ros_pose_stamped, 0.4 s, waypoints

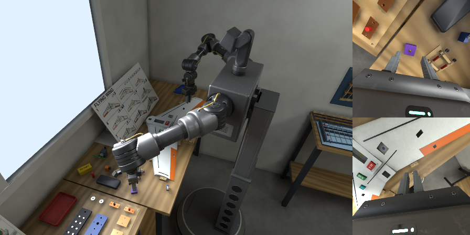R 402 -286 172, 0 0 -100, -37 -93 0, 12. L 390 437 61, -1 -1 -100, 65 -76 0, 54. Base. Camera -103 1012 1116, 33 -71 -62, -89 -45 4
right_pose: {position: {x: 0.4018, y: -0.2855, z: 0.1720}, orientation: {x: 0.982, y: -0.187, z: 0.001, w: 0.000}}
right_gripper: {position: 0.0117}
left_pose: {position: {x: 0.3904, y: 0.4367, z: 0.0612}, orientation: {x: 0.939, y: 0.344, z: -0.005, w: 0.001}}
left_gripper: {position: 0.0537}
base: {forward: 0.0000, left: 0.0000, turn_left: 0.000}

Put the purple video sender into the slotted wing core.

right_pose: {position: {x: 0.4024, y: -0.2861, z: 0.1715}, orientation: {x: 0.982, y: -0.187, z: 0.001, w: 0.000}}
left_pose: {position: {x: 0.3894, y: 0.4428, z: 0.0522}, orientation: {x: 0.943, y: 0.333, z: 0.002, w: -0.001}}
